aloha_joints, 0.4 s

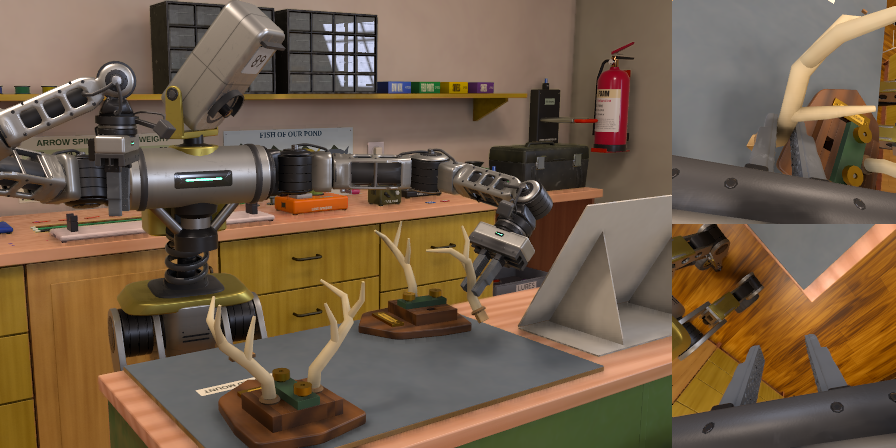R joints 107 52 -65 124 122 -115 -165, 291 -195 272, -2 -2 -100, 92 -39 -1, 44. L joints 89 69 -96 63 -43 85 -81, 474 399 109, 8 -69 -71, -95 -28 16, 15. Torso joints 357. Base. Camera 1568 -394 456, -89 42 -17, 43 90 0
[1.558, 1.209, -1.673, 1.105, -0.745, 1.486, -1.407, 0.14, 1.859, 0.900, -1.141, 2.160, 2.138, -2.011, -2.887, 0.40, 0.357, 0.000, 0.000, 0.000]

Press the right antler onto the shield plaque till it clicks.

[1.507, 1.250, -1.691, 1.131, -0.489, 1.712, -1.065, 0.00, 1.857, 0.902, -1.142, 2.162, 2.136, -2.010, -2.888, 0.40, 0.357, 0.000, 0.000, 0.000]
